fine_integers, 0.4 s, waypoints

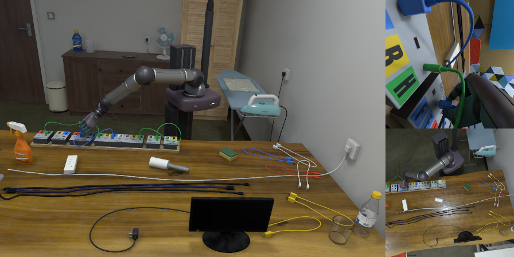R -92 -653 830, -33 -63 -70, 90 -43 -5, 0, tips 15 38 124, 16 60 125, 7 45 62, -10 43 56, -22 42 50. Base. Camera 1530 -936 1647, -76 49 -43, 51 85 7
-9156,-65302,82954,21781,14059,-9504,0,1460,3760,12368,1557,5966,12534,682,4531,6211,-983,4294,5605,-2205,4232,5039,0,0,0

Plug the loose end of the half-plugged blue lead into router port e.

-9444,-65037,81528,21945,14086,-9502,36,1943,7083,10689,2263,2529,10720,676,4456,6260,-1015,4306,5562,-2169,4231,5038,1,0,-1
